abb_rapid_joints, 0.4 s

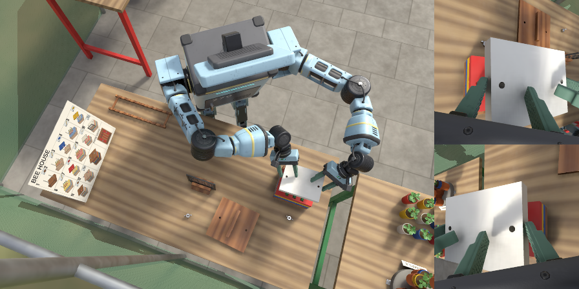R joints 119 -5 -102 88 -117 74 129, 518 128 233, 61 11 -79, -35 -85 -40, 55. L joints 110 46 -94 72 -54 69 -24, 595 237 233, 8 -62 -78, -70 -59 40, 56. Torso joints 473. Base. Camera 755 -218 1540, -33 6 -94, 27 96 -3
T_ROB_R: MoveAbsJ [119.5,-4.5,-101.7,88.0,-116.6,74.1,129.0], vmax, fine, tool0;
T_ROB_R: g_MoveTo 55.0;
T_ROB_L: MoveAbsJ [110.0,46.5,-93.5,72.2,-53.6,69.3,-24.4], vmax, fine, tool0;
T_ROB_L: g_MoveTo 55.5;
Set_torso [472.5];
Set_base [0.0,0.0,0.0];

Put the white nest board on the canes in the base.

T_ROB_R: MoveAbsJ [119.4,-4.6,-101.7,87.8,-117.3,73.6,129.1], vmax, fine, tool0;
T_ROB_R: g_MoveTo 53.2;
T_ROB_L: MoveAbsJ [109.8,46.3,-93.3,72.2,-53.0,69.8,-24.8], vmax, fine, tool0;
T_ROB_L: g_MoveTo 53.7;
Set_base [0.2,1.2,0.3];
